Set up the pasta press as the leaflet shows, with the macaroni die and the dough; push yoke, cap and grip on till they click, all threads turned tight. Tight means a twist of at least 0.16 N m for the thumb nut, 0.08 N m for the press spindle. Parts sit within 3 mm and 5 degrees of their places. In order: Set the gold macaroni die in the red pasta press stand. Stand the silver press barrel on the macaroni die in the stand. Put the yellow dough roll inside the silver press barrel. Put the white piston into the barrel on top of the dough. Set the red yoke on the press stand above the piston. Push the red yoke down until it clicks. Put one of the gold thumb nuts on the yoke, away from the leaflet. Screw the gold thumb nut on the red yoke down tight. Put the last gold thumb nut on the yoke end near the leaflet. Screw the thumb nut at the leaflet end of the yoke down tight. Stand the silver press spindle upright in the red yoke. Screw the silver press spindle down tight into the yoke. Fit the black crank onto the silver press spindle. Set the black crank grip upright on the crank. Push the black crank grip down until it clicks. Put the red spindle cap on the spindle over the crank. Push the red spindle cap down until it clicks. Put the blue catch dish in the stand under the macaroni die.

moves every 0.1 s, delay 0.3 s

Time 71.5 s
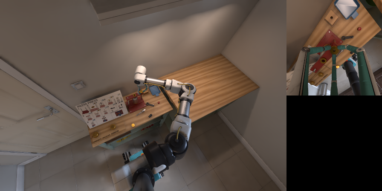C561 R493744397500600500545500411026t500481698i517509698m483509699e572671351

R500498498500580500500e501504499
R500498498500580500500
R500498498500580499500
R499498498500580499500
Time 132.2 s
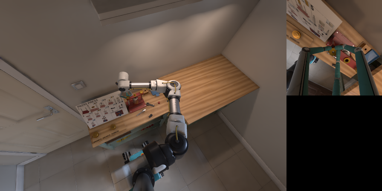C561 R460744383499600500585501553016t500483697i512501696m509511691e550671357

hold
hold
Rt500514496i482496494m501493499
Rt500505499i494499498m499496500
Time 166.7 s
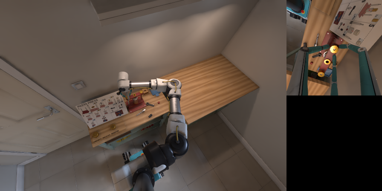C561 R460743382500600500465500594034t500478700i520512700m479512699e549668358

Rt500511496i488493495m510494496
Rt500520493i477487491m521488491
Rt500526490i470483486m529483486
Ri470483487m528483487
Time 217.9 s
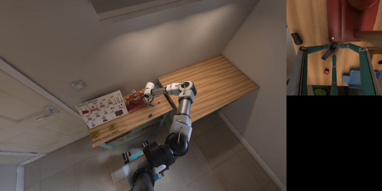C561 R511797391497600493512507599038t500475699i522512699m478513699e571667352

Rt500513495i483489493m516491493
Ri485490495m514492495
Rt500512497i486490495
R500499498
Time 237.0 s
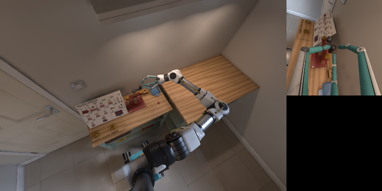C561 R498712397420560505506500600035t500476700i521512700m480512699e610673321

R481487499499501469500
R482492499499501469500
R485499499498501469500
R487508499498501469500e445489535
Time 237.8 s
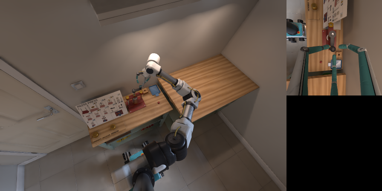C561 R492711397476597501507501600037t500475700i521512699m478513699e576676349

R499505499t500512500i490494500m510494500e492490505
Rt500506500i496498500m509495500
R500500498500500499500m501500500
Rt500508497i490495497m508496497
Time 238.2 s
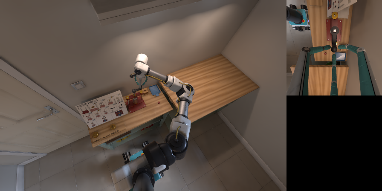C561 R492716397498600499507501600022t500484700i515509699m484509699e569670353

Rt500509497i488493496m508495496
Ri489494496m508494497
R500501498m508495497
R500504498i492496497
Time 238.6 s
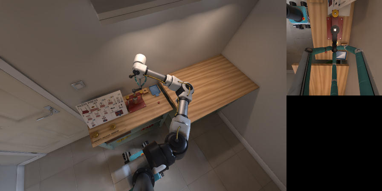C561 R492716397500600499507501600015t500487699i513507700m488508699e568670354

R501508499e506498498
R501512498e507496498
R501515499e507496498
R501518499e506499498
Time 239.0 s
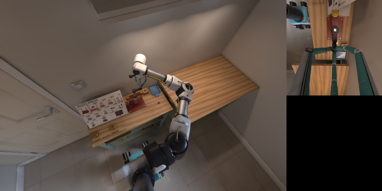C561 R492716397500600500507500600013t500489699i511506699m488507699e569669354

R502520499e506505497
R502520499e505507497
hold
hold
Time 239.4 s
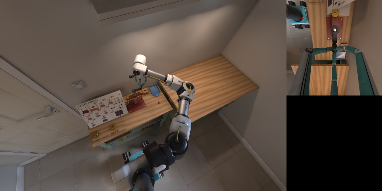C561 R492717399499600501507499600013t500489698i511507698m488508698e570667355

hold
R501498499t500503499i496497499m504497499e502489501
R503480499t500499500i499500500m500500501e503474502
R519477498i501500500m499500500e517474496
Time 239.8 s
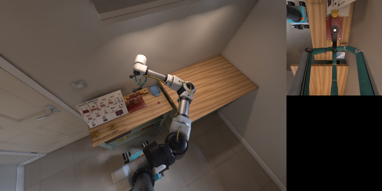C560 R493717400499600501507499600013t500490698i512507698m488508698e571668356

R539482496t500498500i501501500m497502500e534482487
R556500493t500491501i507504501m493504500
R565520493t500488501i509505501m491504501
R568533495t500489501
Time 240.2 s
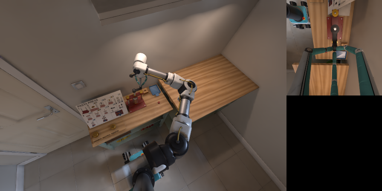C561 R496713397500600499507501600014t500489698i512507698m488508698e576661352

R568539495t500494501i504502501
R567542495
R564547495
R556555495
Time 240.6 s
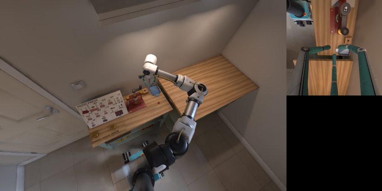C561 R516719396500600499507501600035t500476699i521512699m479512699e592662342

R545563496
R530571497
R517576498
R508579498e497517500
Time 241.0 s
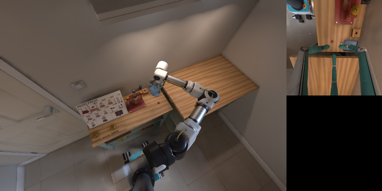C561 R535736395500600499507501600037t500475699i522513699m479512699e603664331

R503580498
R501580498
R500578498
R500567498
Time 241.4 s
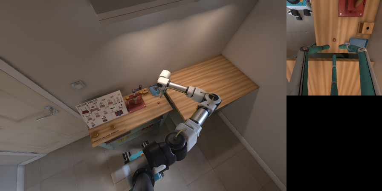C561 R541760394500600499507501600037t500475699i521513699m479512699e603669331

R500554498
R500536498
R500521498
R499509498
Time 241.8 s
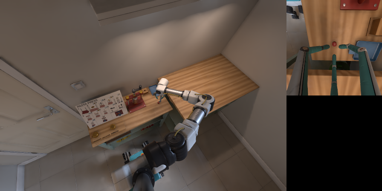C561 R542785394500600499507501600037t500475699i522513699m479512699e599677332

hold
hold
hold
R499504499
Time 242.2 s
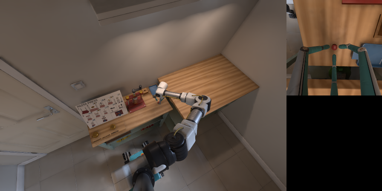C561 R542792394500600499507501600037t500475699i522513699m479512699e598680333

R498510498501500500500
R498516498
R499517499t500503500i498498500m502499500
R499513499t500508500i493496500m507496500
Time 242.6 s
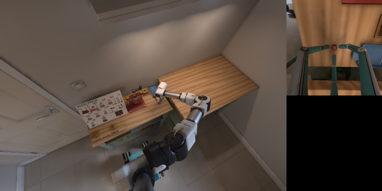C561 R541794394500600499507501600037t500475699i522513699m479512699e597681333

R499508499t500512500i490494500m510494500
Rt500511500i490495500m509495500
Rt500503499i495497499m504498499
Rt500505497i490494496m509494496
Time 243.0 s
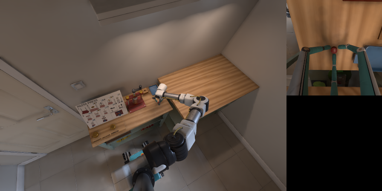C561 R541799394500600500507500600023t500483700i515509700m485509699e596683333

Rt500508496i487491494m514492494
Ri487493494
Rt500509497m513494495
R499493498i488494495
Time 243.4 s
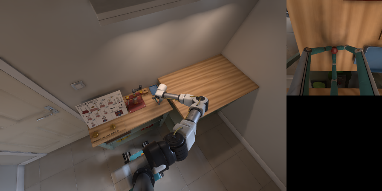C561 R541799394500600500507500600019t500484699i514508700m486507699e596683333

R499483498
R494468495500497500500e507485500
R486453490500492500500
R478442485500488500500
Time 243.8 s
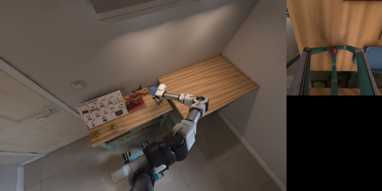C561 R541798394500600500507500600018t500485698i514508699m487508699e596683333

R473435481500485499500
R469432478500483499500
R467430478500482500500
R467430477499481500500
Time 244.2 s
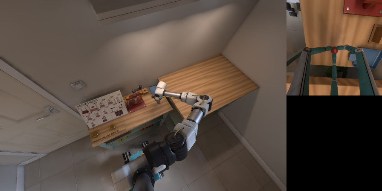C561 R535781391500600500497500600018t500485698i514508699m487508699e599676332

R467430477499481500500
R467430477499481500500e494482509
R466430477500481500500
R466430477500482500500
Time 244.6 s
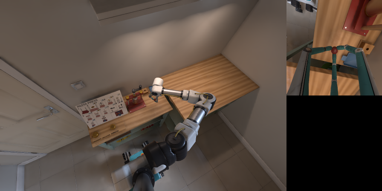C561 R525759384500600501476499597018t500485698i514508699m487508699e600671333

R466430477500482499500
R464431479499481499500
R461433483499480499500
R454442493499478500500
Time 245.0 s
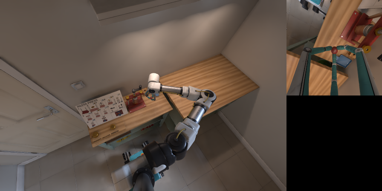C561 R514737377500600501457499590018t500485698i514508699m487508699e597666337

R445454507499477500500t500507498i487494495m512493495e452489531
R439471522500478500500
R437487533500479500500
R443498536500482500500
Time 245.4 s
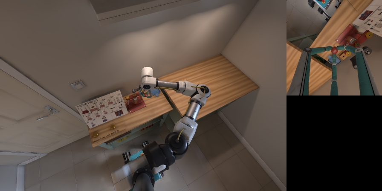C561 R500718375500600500436500577018t500485698i514508699m487508699e585662347

R452502533500485500500
R465502524501490500500
R479501515501494500500
R489500507
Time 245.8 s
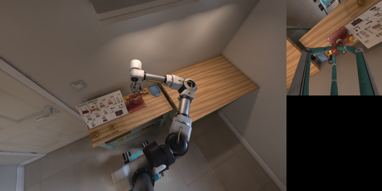C561 R482715386500600499421501562018t500485698i513508699m486507699e566662355

R496500502501498501500
hold
hold
hold
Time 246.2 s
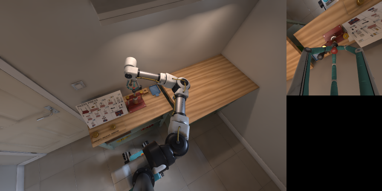C561 R477716390500600500418500557018t500485698i513508699m486507699e560662357

R498503498
R498507498
R498510498500501499500
R499509498m514494495
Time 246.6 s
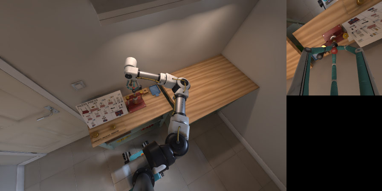C561 R477716390500600500418500557018t500485698i513508699m486507699e560662357

R499508498
R499505498
R499503498
hold
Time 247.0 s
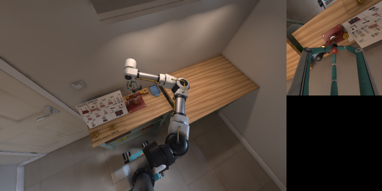C561 R476720390500600500418500558018t500485698i513508699m486508699e560664357

hold
R500499499
R500496499
R501496498
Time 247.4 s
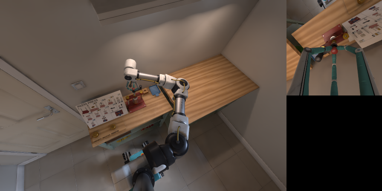C561 R476720390500600500418500558018t500485698i513508699m486508699e560664357

R501496497
hold
hold
hold
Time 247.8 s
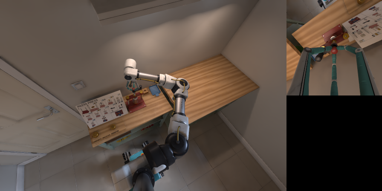C561 R476719390500600500418500558018t500485698i513508699m486508699e560664357

hold
R500499499
R501500499
R501501498
R500502498
R499503498
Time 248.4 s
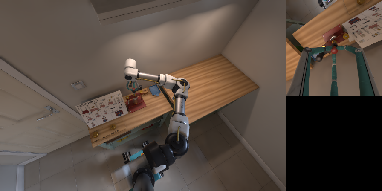C561 R477719390500600500418500558018t500485698i513508699m486508699e560664357

R499503498
R499503499
R500502499
hold
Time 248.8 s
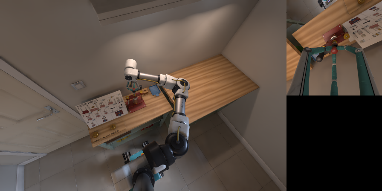C561 R477720390500600500418500558018t500485698i513508699m486508699e560664357

hold
hold
Rt500505499i490496497m510495496
Rt500502500i497499499m504498499
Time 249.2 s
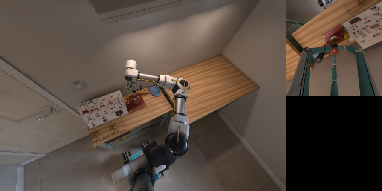C561 R477721390500600500418500558018t500485698i514508699m487508699e561665357

R499498498t500499500i501500500m499500500
Ri501501500m499501500
Rt500498500i501501500m498501500
Rt500498500i502501500m498501500
Rt500494500i504502500m495503500
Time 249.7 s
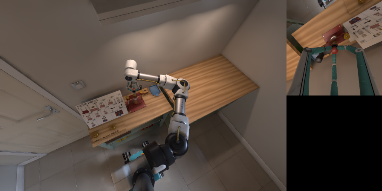C561 R477721390500600500418500558021t500484699i515509699m485509699e561665356

Ri504502500
Rt500496500i504502500
Rt500498500
R500497499m499500500
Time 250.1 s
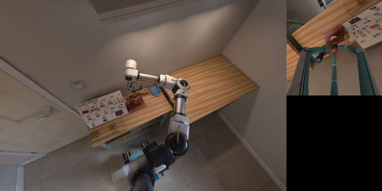C561 R477721390500600500418500558030t500479699i518510699m481511699e560665357

R500491499
R500484498t500501500i498499500m502499500
R499482498t500503500i496498500m504498500e500490501
R499484498
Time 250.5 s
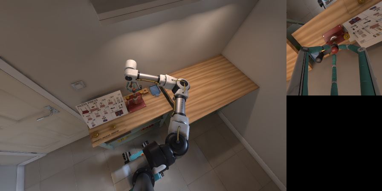C561 R477721390500600500418500558035t500476699i521512699m479512699e560664357

Rt500503500i496498500m504498500
Rt500503500i497498500m504498500
Rt500503500i497498500
Rt500503500i497498500m503498500
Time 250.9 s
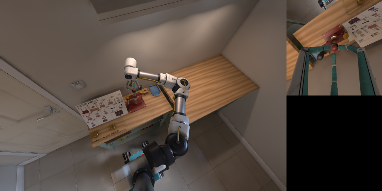C561 R477716390500600500418500558028t500479699i517510699m483510699e560662357

Rt500503501i497498501m503498501
Rt500503501i497498501m503498501
Rt500504500i496498500m504498500
Rt500505500i495497500m505497500
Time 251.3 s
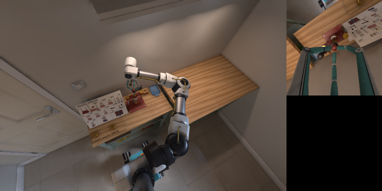C561 R477715390500600500418500558019t500483699i514508699m487508699e560661357

Rt500505500i495497500m505497500
R499501498t500505500i495497500m505497500
R499505498t500505500i495497500m505497500
R499510498t500505500i496498500
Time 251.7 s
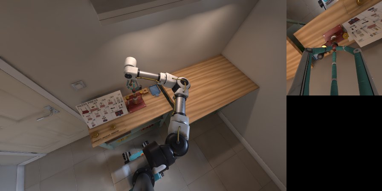C561 R477715390500600500418500558008t500488699i509505700m492505700e560661357

R499512499t500505500
R500513499t500506498i491496497m509495497
R500516498m508496497
R500517499t500508496i488494495m512494495
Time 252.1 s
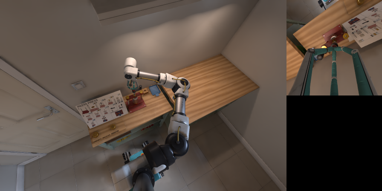C561 R477717390500600500418500558000t500493700i505502700m495502700e560662357

hold
hold
R501516498
hold
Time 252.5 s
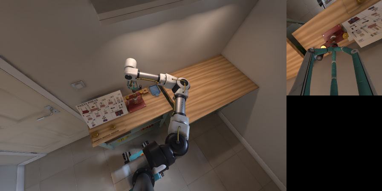C561 R476718392500600501418499558000t500493699i505502699m496501699e560663358

R501516498
R502513498
R506499494t500506499i493497498m507497498
R513485489t500501500i500501500m501501500
R528481477t500491501i509505501m492505501
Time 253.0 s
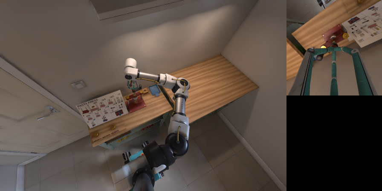C561 R476718392500600501418499558000t500493699i504501699m496502699e560663359

R542481466500501500500t500485500i514508500m486508500
R555491459t500482500i517510500m483510500
R561503461500501500500t500482500i516510500m483509500e567498470
R560521475500502500500i511507500m488506500e564501467
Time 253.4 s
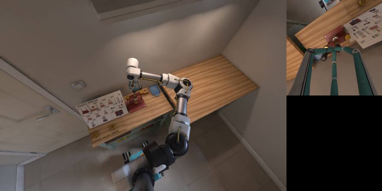C561 R484714385500600500418500558015t500485700i512507700m489507700e569661354

R556536493
R547549512t500498500
R539556526499501499500i501500500m500501500
R533559535
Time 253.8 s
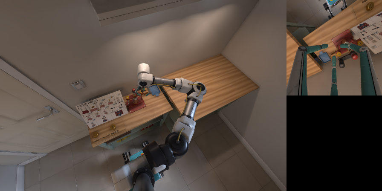C561 R502718376500600501419499559053t500467700i528517700m471516700e587661345

R531561538500502499500
R530561539
R530561539
R530561539501501500500e498515498
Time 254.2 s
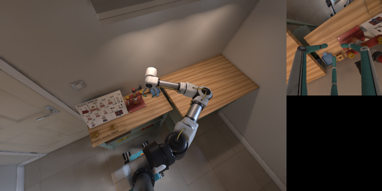C561 R514737386500600500420500560054t500467700i529517700m471517700e593666340

R529561539e494514501
R530561539501501500500e490517503
R530560539e486521504
R529559538502502500500e482521507
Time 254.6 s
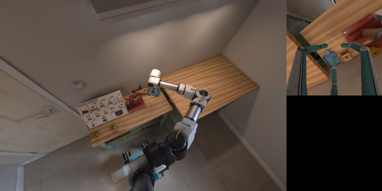C561 R524758399500600499421501561054t500467700i529517700m471517700e592672340

R528557537e479523507
R524548531
R519537524
R513525516
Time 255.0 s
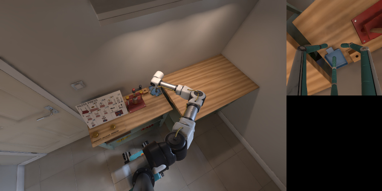C561 R533778412500600499422500563054t500467700i529517700m471517700e587678341

R508515510
hold
hold
hold
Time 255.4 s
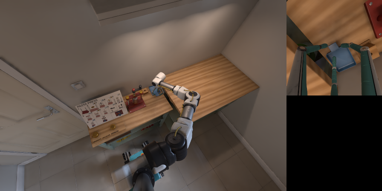C561 R539788419500600500422500563054t500467700i529517700m471517700e582683343

hold
R500505498
R499512498499500500500
R499518497
R499519498t500503500i498499500m502498500
